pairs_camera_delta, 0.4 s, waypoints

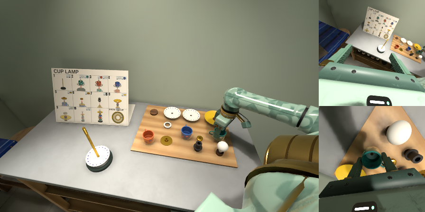R 291 126 682, 0 76 65, -74 43 -51, 55. L -416 108 73, -7 -14 99, 100 -6 6, 110. Base. Head -39 40. Camera 598, 0 -77 -64

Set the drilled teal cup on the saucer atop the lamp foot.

R: position x=-4 y=-33 z=-24 rotation rx=+0.2 ry=-10.3 rz=-9.2 grip=-10 | L: position x=+0 y=+0 z=+0 | base forward=+0 left=+0 turn_left=+0.0
